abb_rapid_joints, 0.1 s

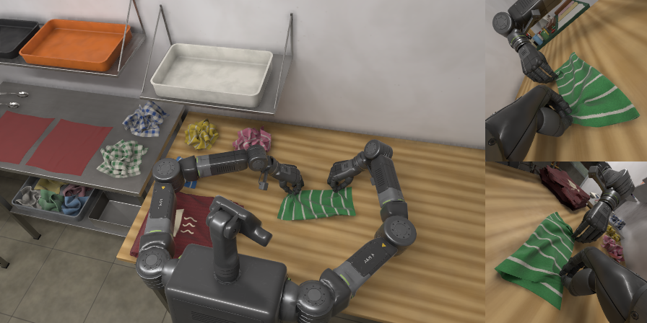R joints 96 39 -76 58 120 -91 -84, 599 -236 16, -1 6 -100, -23 97 6, 0, tips 15 47 122, 22 56 126, 4 52 124, -12 51 122, -28 52 109. L joints 104 20 -91 86 98 -49 -13, 551 -71 17, 2 -5 -100, -24 97 -6, 0, tips 16 -43 122, 21 -59 126, 4 -57 125, -12 -55 122, -27 -57 109. Torso joints 134. Base. Camera -302 -254 1293, 58 24 -78, 27 -96 -10
T_ROB_R: MoveAbsJ [96.3,39.3,-75.7,57.8,120.1,-90.7,-84.0], vmax, fine, tool0;
T_ROB_R: g_MoveTo 0.0;
T_ROB_R: Set_thumb [14.8,47.1,121.5];
T_ROB_R: Set_index [21.7,56.1,126.1];
T_ROB_R: Set_middle [4.4,52.5,124.1];
T_ROB_R: Set_ring [-12.4,50.5,121.8];
T_ROB_R: Set_little [-27.6,52.2,109.2];
T_ROB_L: MoveAbsJ [103.7,19.6,-91.3,86.0,97.5,-48.8,-12.7], vmax, fine, tool0;
T_ROB_L: g_MoveTo 0.2;
T_ROB_L: Set_thumb [16.0,-42.9,122.1];
T_ROB_L: Set_index [20.8,-58.8,125.6];
T_ROB_L: Set_middle [3.7,-57.4,124.9];
T_ROB_L: Set_ring [-12.4,-55.0,121.7];
T_ROB_L: Set_little [-27.2,-56.8,109.4];
Set_torso [133.6];
Set_base [0.0,0.0,0.0];

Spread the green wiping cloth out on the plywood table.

T_ROB_R: MoveAbsJ [96.2,39.2,-75.7,57.4,120.0,-90.9,-84.3], vmax, fine, tool0;
T_ROB_R: g_MoveTo 7.4;
T_ROB_R: Set_thumb [14.8,35.1,124.5];
T_ROB_R: Set_index [20.7,57.1,125.1];
T_ROB_R: Set_middle [4.4,57.5,125.1];
T_ROB_R: Set_ring [-12.5,57.5,121.8];
T_ROB_R: Set_little [-28.6,59.2,109.2];
T_ROB_L: MoveAbsJ [103.6,20.0,-91.3,86.2,97.5,-49.0,-12.7], vmax, fine, tool0;
T_ROB_L: g_MoveTo 12.5;
T_ROB_L: Set_thumb [15.0,-31.9,125.1];
T_ROB_L: Set_index [21.0,-60.1,125.1];
T_ROB_L: Set_middle [3.7,-60.3,124.8];
T_ROB_L: Set_ring [-12.4,-60.8,121.7];
T_ROB_L: Set_little [-27.2,-62.8,109.4];
